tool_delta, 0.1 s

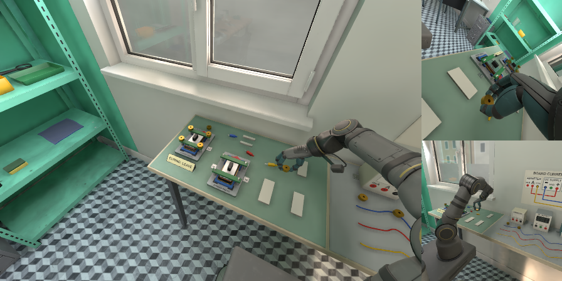R 270 502 356, 0 100 0, -95 0 32, 19, tips 13 23 104, 18 54 105, 3 54 105. Base. Head 26 45. Camera 592, 0 71 70, 100 0 0

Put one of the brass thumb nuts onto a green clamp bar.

R496574496499500448485t501511497i499493498m500496499 E499500
